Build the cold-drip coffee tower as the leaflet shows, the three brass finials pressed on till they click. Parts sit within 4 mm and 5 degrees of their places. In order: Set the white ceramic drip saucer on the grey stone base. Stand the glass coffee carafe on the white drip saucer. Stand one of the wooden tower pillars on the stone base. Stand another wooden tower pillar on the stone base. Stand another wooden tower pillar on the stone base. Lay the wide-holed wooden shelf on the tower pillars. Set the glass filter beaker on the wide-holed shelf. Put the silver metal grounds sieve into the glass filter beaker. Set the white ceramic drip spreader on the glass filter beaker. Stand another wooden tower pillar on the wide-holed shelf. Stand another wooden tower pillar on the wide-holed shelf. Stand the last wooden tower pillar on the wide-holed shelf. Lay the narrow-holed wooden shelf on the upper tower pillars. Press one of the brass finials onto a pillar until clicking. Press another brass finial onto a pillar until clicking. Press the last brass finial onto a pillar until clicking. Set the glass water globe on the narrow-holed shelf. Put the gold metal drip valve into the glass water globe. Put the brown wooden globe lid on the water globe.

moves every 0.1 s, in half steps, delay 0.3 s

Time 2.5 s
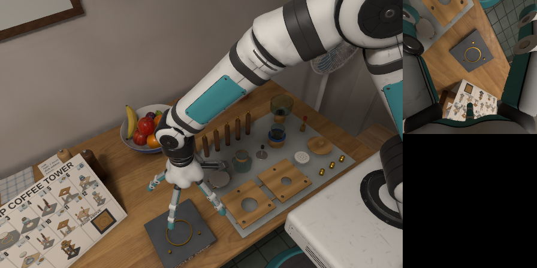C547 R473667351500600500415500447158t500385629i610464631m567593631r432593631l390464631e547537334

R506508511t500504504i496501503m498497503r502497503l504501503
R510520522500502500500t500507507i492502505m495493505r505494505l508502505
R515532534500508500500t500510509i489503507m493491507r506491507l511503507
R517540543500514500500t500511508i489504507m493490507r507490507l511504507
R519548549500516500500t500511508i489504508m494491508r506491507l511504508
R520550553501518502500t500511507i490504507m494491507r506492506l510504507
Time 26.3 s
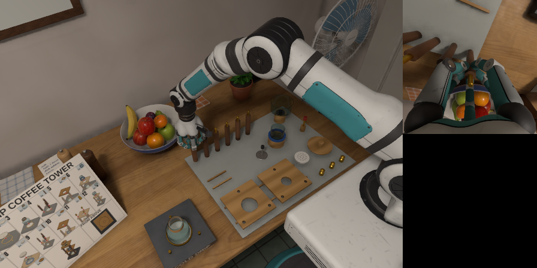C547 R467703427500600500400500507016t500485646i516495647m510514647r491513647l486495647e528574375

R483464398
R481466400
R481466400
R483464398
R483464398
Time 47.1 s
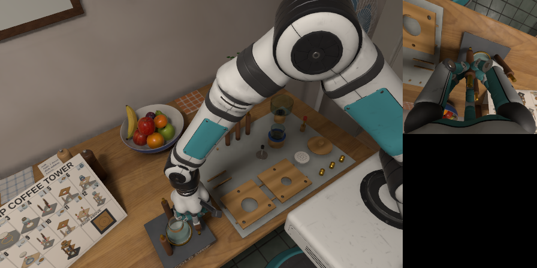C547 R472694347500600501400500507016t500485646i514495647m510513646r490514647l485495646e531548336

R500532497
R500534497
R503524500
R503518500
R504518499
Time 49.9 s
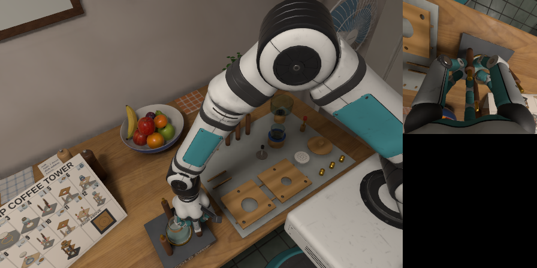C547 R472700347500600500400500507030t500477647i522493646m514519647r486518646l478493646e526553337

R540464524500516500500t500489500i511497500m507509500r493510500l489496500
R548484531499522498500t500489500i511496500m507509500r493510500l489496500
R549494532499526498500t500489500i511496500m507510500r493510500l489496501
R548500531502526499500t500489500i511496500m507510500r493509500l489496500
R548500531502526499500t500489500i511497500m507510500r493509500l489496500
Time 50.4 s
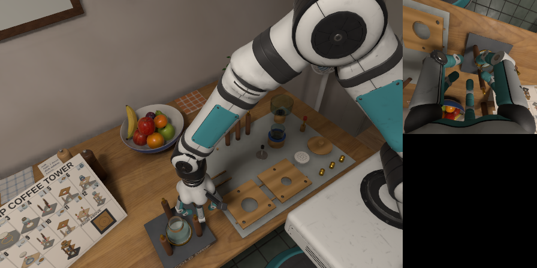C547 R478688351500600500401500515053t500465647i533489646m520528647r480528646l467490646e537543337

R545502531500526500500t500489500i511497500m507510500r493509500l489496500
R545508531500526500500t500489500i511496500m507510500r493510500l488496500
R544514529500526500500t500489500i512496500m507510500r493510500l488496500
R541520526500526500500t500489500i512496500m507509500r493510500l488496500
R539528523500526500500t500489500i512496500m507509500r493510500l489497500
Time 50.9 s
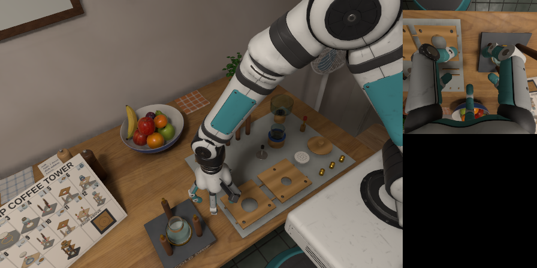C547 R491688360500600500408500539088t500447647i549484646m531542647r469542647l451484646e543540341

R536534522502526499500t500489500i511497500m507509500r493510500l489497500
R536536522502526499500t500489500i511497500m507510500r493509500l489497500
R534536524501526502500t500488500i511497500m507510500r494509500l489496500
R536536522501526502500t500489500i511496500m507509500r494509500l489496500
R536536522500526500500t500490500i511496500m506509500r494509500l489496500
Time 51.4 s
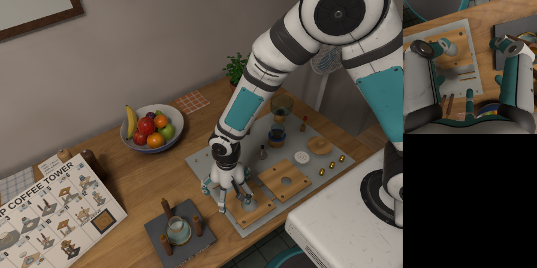C547 R501697367501600500422501562127t500428647i568478647m542558647r458558647l432478647e542543348

R535538521500526500500t500491500i510496500m506509500r493509500l489497500
R533538522500526500500t500490498i510497498m506509498r493509498l490497498
R532540521500522500500t500491498
R529544517503518500500t500495498r498503498
R523542512503512500500t500499499m501501499
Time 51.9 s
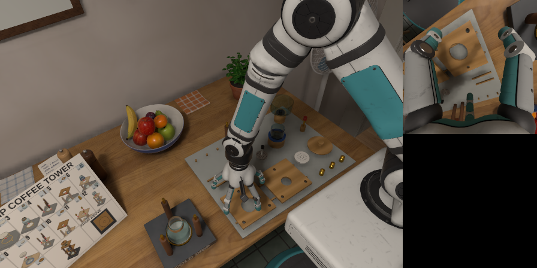C547 R509707373500600499438500578158t500413647i584472647m552572647r448571647l415473647e539547355

R513534507500506500500
R508522504
hold
hold
hold
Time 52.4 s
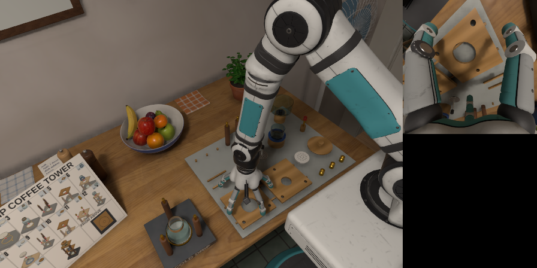C547 R515717377500600500448500585158t500407645i588471645m555575645r445576645l411471645e535555363

hold
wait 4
R503516500
R503534500
R503546500
R503548500
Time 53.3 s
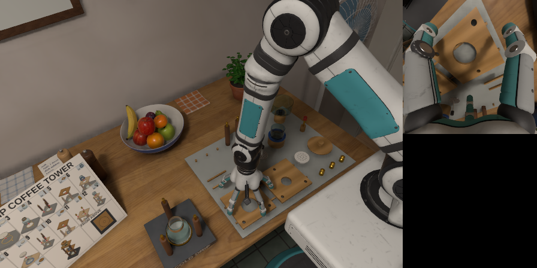C547 R515718377500600500448500585158t500407645i589471645m555576645r445576645l411471645e534556363

R504540499
R503528497
R502514499
hold
hold
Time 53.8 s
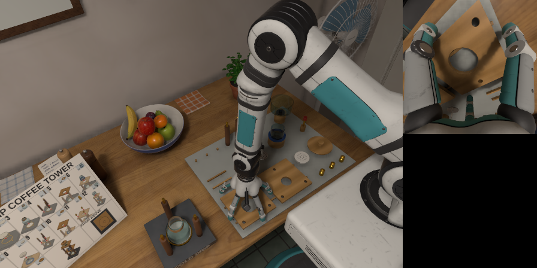C547 R515729377501600500448501585158t500407645i589471645m555576645r445576645l411471645e528566368

Rt500503502i498501501m498498501r501499501l502501501
Rt500506502i494502502m496495502r503496502l506502502
Rt500509502i491503502m495492502r505494502l509503502
Rt500510501i490503501m494491501r506492502l510503501
Rt500499500i490503500m494491500r506492501l510503500
Rt500496500i498500501m498497501r502497501l503501501
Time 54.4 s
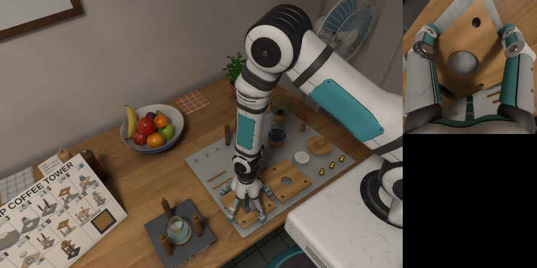C547 R515731377500600500448500585158t500410646i587472646m553574646r446575645l413472646e527568368

Rt500503503i490503504m495491504r505491504l510503504
Rt500513504i482506505m492487505r508487504l518505505
Rt500515504i479506504m490485504r509485504l521506505
Rm492485503
Rr507485503l520504504
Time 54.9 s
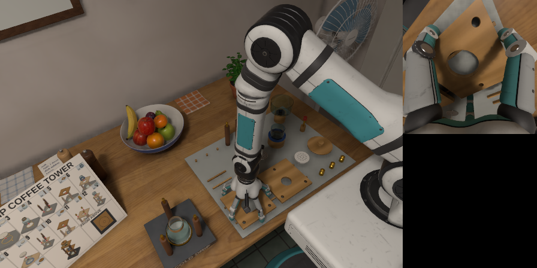C547 R515731377500600500448500585155t500410646i580474647m548567647r451568647l419474646e527568368

Ri480504504l521504504
Rm494485503r506485503
R503496500
R502480499
R497456497i479504504m495484503r505485503l521503504
R487430493
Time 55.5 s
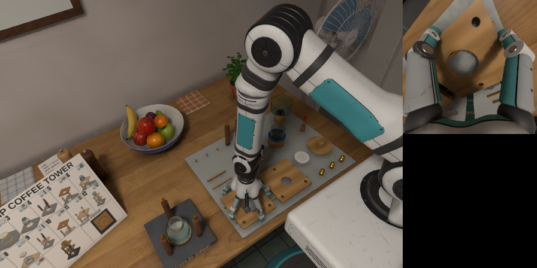C547 R515731377500600500447500585151t500412647i579474647m547566648r453567648l421474647e527568368

R476410489
R462402484t500513504i479504504m496485503r504486503
R455402482
R449402482
R448404480t500516504i478504504m497486502r503487502l522503504
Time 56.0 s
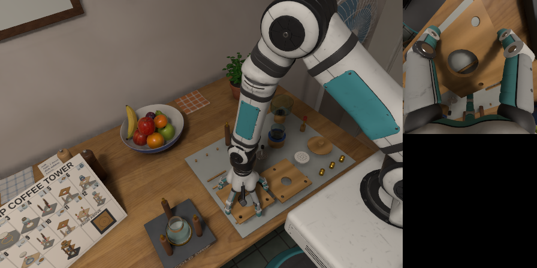C547 R511715375500600500448500585151t500411647i579474647m547565648r452566648l421474647e533556362

R439414475
R425432470
R411462466t500514504m498486502r502487502
R403488462
R398502462i477504504m499487502r501488502l523503504
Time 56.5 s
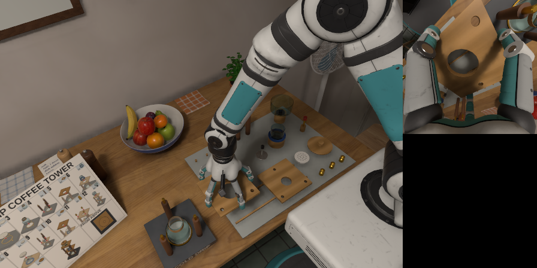C547 R495690369500600500448500585151t500411647i579473647m547565648r452566648l421473647e544541347

R396506460
R401508459
R405508461
R424504469t500515504i477503504m500487502r500489502
R447502478
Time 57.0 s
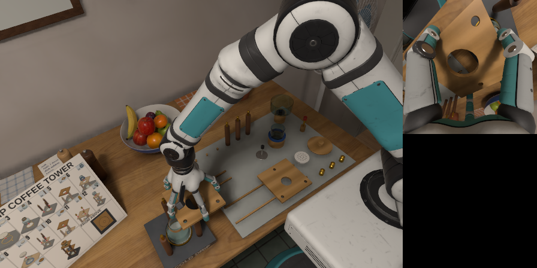C547 R467689359501600500448500585151t500411647i579473647m548565648r452566648l421473647e533547341

R473500488
hold
Ri476503504m501488502r499489502l524502504
hold
R503498500
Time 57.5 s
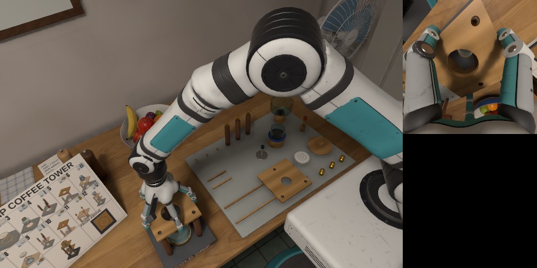C547 R452690353501600500448500585152t500411647i579473647m548565648r452566648l421473647e523556338

R503508500
R501518502
R501520502
R503518500
hold
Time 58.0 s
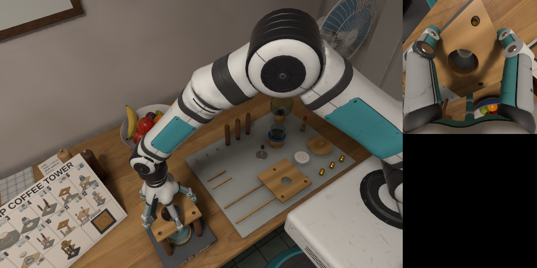C547 R452692353500600500448500585152t500411647i579473647m548565648r452566648l421473647e523557338

R502500499
hold
hold
R503506500
R503516500
R503520500
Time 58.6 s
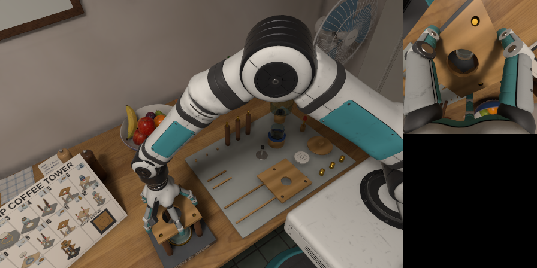C547 R452695353500600500448500585152t500411647i579473647m548565648r452566648l421473647e521559339

R503518497t500512503i482502503m499493501r501493501l518502503
R503510497t500504501i494501501m500497500r500498500l506500501
Rt500499500i501500500m501500500r499500500l499500500
Rm501500500r499500500
R503500500t500500501m501500501r499500501l500500501
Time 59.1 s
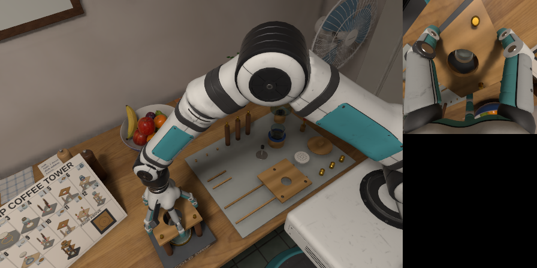C547 R452700353500600500448500585152t500411647i579473647m548565648r452566648l421473647e519561339

Rt500500501i500500501m501500501r499500501l500500501
Rt500498499i502499500m502502500r498502500l498499500
Rt500496498i504498499m503503499r498503499l497498499
Ri503499499m502502499
Rt500499500i503499499m502503499r498503499l497499499
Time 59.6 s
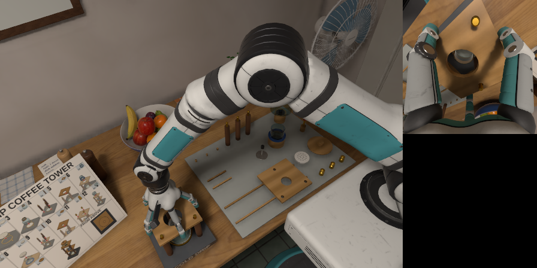C547 R452700353500600500448500585158t500407646i582472647m550568648r450568648l417472647e519562339

Rt500502500i503500499m502504498r498503498l497500499
Rt500503501m502504498r498503498
Rr499503498
Rm501502499r499502499
hold
hold
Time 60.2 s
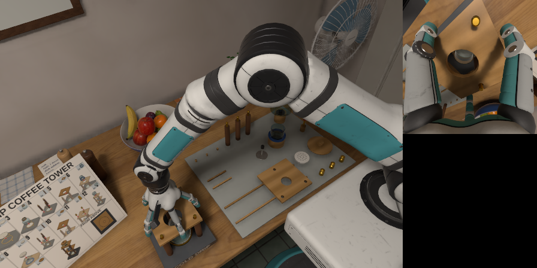C547 R452700353500600500448500585158t500407645i587471646m553572646r447572646l413471646e519562339

R504494499t500504501i499501501m500500501l501501501
R506478501t500507501i495502501m498497501r502497501l504502501
R509460505t500510501i492503501m495493501r505494501l508503501
R527450524t500506500i490503500m494491500r506492501l510504500
R551452544t500494500i490503500m494491500r506491501l510504500
R569464560t500492499i490503500m494492500r506492500l510503500
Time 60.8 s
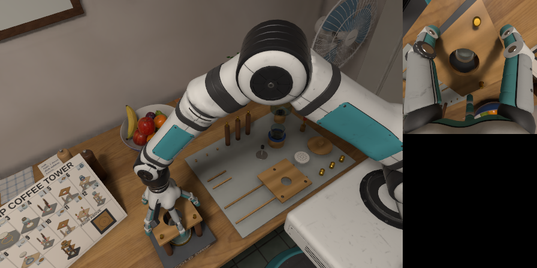C547 R452697353500600500447500585158t500413646i584473647m553572647r447573646l416472647e520561339

R578480568i490503500m494492500r506491500l510503500
R580494571i490504500m493491500r507491500l510503500
R580504571i490504500m493491500r507491500l510504500
R582510573i489504500m493491500r507491500l511504500
R582510573i489503500m493491500r507491500l511504500
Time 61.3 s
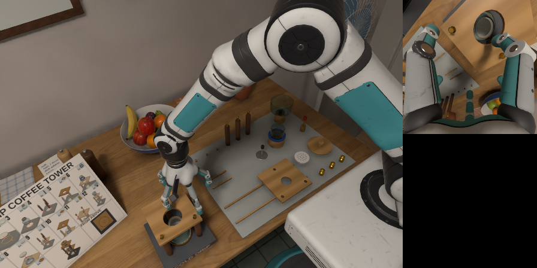C547 R467689368500600500448500585142t500409646i568478647m543559647r457559647l432478647e531550344

R583510572i489503500m493491500r507491500l511503500
R582510570i489503500m493491500r507490500l511503500
R580510572i489504500m493490500r507490500l511503500
R582510573t500510502i498501500m499498500r501498500l502501500
R582510573t500520502i492503498m496493498r504494498l508503498
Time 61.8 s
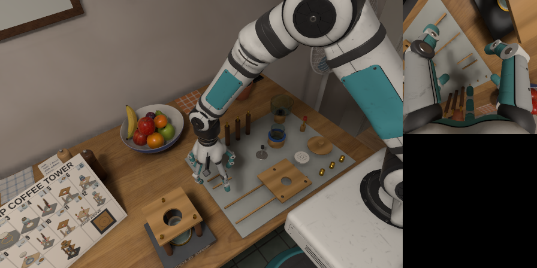C547 R491692389500600499447500585117t500409646i551483647m531544647r468544647l449483647e541547357

R582510570t500513501i498501500m499498500r501498500l502501500
R582510570t500508499i497501500m498497500r502497500l503501500
R582510573t500506499
R582510573t500509499
R582512570t500510500
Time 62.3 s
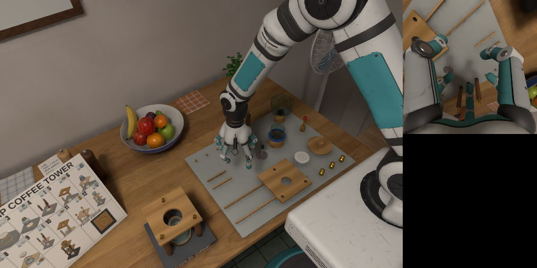C547 R513695409500600499447500585095t500425647i543486646m527537646r473538646l457486646e550547368

R580512572t500510500
R582510573t500511500
R583510572t500511500
R580510572t500511500
R579514570t500511500
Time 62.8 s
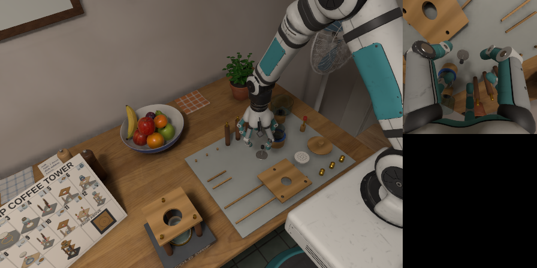C547 R532698427500600499447500585085t500439647i543486646m526536646r473537646l457486646e558550378

R572518565t500504499i494502499m496495499r504494499l506502499
R553528547t500501500i500499500m500501500r500499500l500500501
R533532525t500502500i501499500m501501500r499501500l499500500
R515522509
R504506502
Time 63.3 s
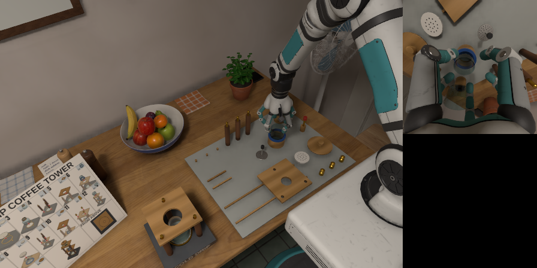C547 R553704447500600499447500585072t500452646i540487646m525534646r475534646l460487646e570558391

hold
hold
hold
hold
R499498498
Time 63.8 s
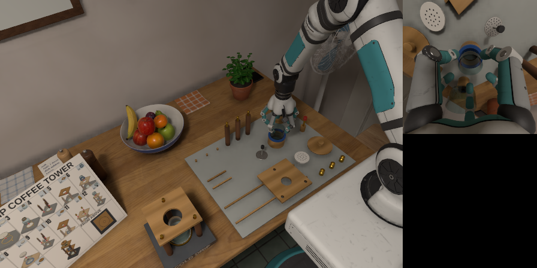C547 R555707448500600500448500585074t500455647i542486646m526536646r473536646l458486646e570560393

hold
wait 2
R502518499
R502534499
R502538499
R502528499
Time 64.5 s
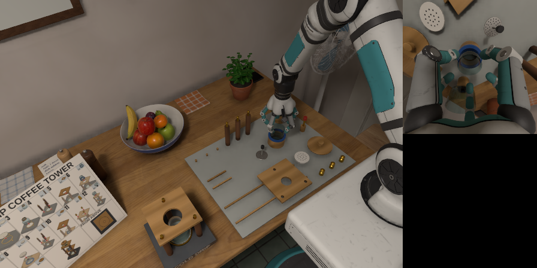C547 R554707448500600500448500585074t500455647i542486646m527536646r473536646l458486646e570560393

R502516499
hold
hold
Rt500502500i499501500m499499500r501499500l501500500
Rt500505500i496502500m497497500r503497500l505501500
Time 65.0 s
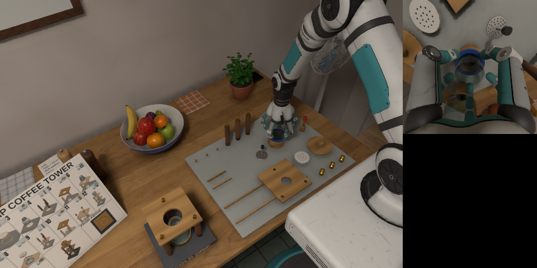C547 R555715448500600500448500585074t500455647i542486646m527536646r473536646l458487646e569566396

Rt500508500i493503500m495494500r505494500l508502500
Rt500510500i490503500m494492500r506492500l510503500
Rt500511500i489503500m494491500r506491500l511504500
Rt500505500i490503500m494492500r506491500l506502500
Rt500501500i499500500m500499500r500500501l501500500
Rt500506497i493502497m496494497r504495497l508502497
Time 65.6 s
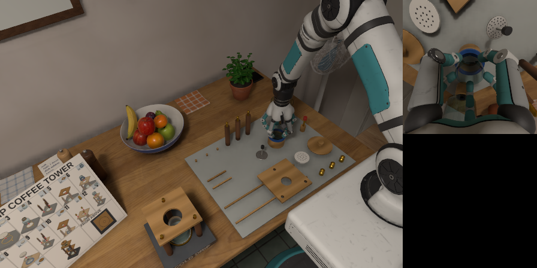C547 R555715448500600500448500585055t500465647i534489647m521529646r479529646l466489647e569566396

Rt500512495i486505494m492489494r508489494l515505494
Rt500516493i481506491m489485492r511485491l520506491
Rr510485493
Rt500514495i482505492
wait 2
R502478499
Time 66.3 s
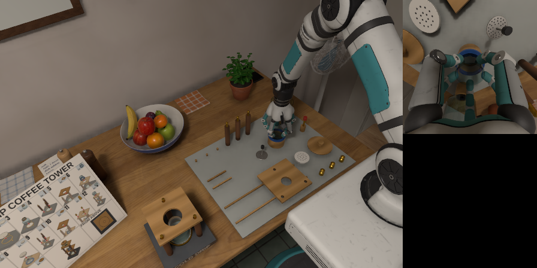C547 R555715448500600500448500585052t500466646i532490646m520528646r480527646l468490646e569566396

R502456499
R498430497
R490416488
R467426465
R447446443
R432464431
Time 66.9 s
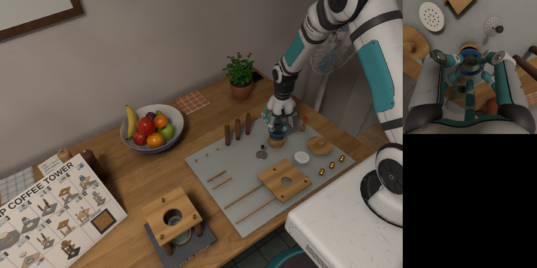C547 R554704448500600500448500585052t500466647i532490646m520528646r480527646l468490646e570560392

R428472427
R427476425
R428474427
R428474427
R428476427
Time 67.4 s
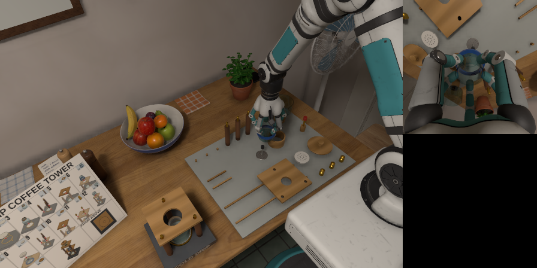C547 R538693432501600500448500585052t500466647i532490646m520528646r480527646l468490646e565548379

R430476425
R430474425
R428474427i482504493m490485493
R427474428
R428476427
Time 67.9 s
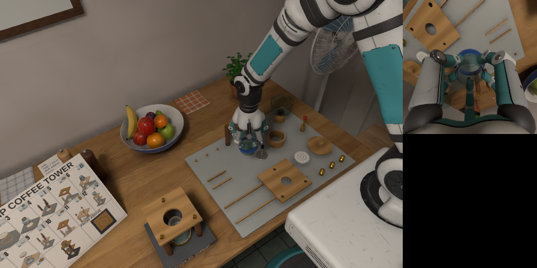C547 R518686412501600500448500585052t500466647i532490646m520528646r480527646l468490646e557542366

R428476427
R428474427
R430474425
R431476427
R430476428
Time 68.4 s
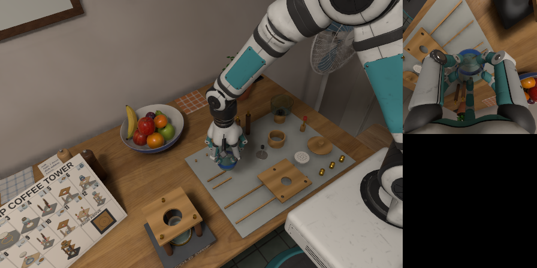C547 R498680391501600500448500585052t500466647i532490646m520527646r480527646l468490646e551539354

R428478427
R427484425l519504493
R427492425
R427498425
R430500425
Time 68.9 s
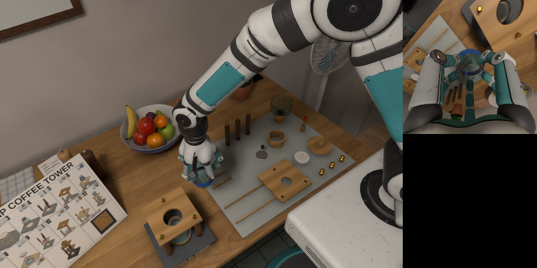C547 R478674371501600500448500585052t500466647i532490646m520527646r480527646l468490646e545540344

R434500430
R447500443
R463500460
R484498480
R497496493i482503493l519504492
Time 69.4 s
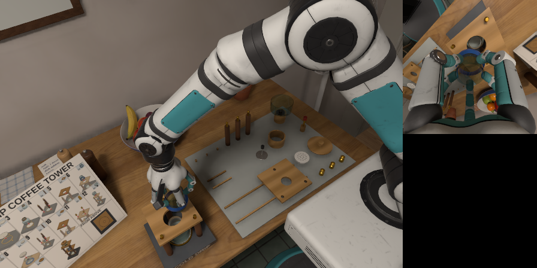C547 R458675352501600500448500585052t500466647i532490646m520527646r480527646l468489647e535545337

R502496499
hold
R503498500
hold
R506498501
hold
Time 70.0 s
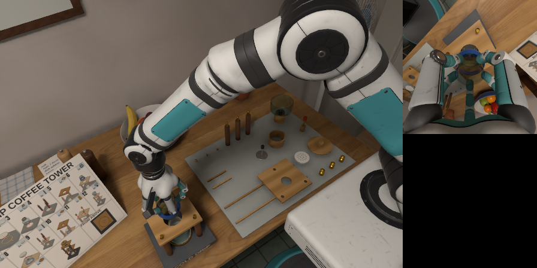C547 R454675348500600500448500585052t500466647i532489646m520527646r480527646l468489647e532547335

hold
hold
R503512500
R503526500
R503526500
R502518499
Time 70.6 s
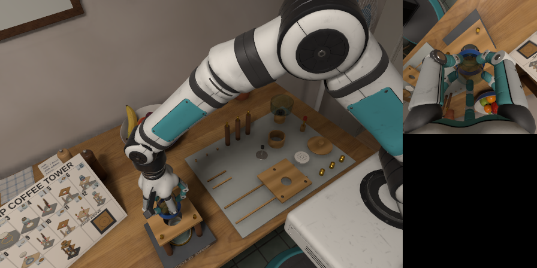C547 R455675348500600500448500585052t500466647i532489646m520527646r480527646l468489647e532547335

R503516497
R504516499
hold
R503500500
hold
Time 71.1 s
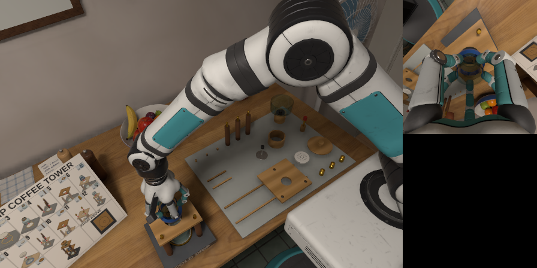C547 R455682348500600500448500585052t500466647i532489646m520527646r480527646l468489647e529550335

hold
R502512499
R502526499
R503532500
R503530500t500510496i486502495m493488495r508489495l515503494
R504516499t500504499i495501499m498496499r503496499l505501499
